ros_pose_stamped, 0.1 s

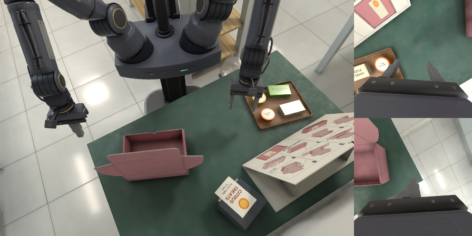R 441 -345 163, 26 -1 -97, -3 -100 0, 0. L 390 259 100, 25 -8 -96, -28 -96 0, 75. Base. Camera 835 21 886, -48 -2 -87, 11 99 -8
right_pose: {position: {x: 0.4414, y: -0.3451, z: 0.1630}, orientation: {x: 0.991, y: -0.014, z: 0.130, w: 0.003}}
right_gripper: {position: 0.0000}
left_pose: {position: {x: 0.3899, y: 0.2591, z: 0.1002}, orientation: {x: 0.981, y: -0.140, z: 0.131, w: 0.020}}
left_gripper: {position: 0.0752}
base: {forward: 0.0000, left: 0.0000, turn_left: 0.000}

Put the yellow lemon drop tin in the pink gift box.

right_pose: {position: {x: 0.4416, y: -0.3451, z: 0.1627}, orientation: {x: 0.991, y: -0.014, z: 0.129, w: 0.004}}
left_pose: {position: {x: 0.3577, y: 0.3003, z: 0.0913}, orientation: {x: 0.978, y: -0.162, z: 0.129, w: 0.021}}
base: {forward: 0.0001, left: 0.0001, turn_left: 0.000}
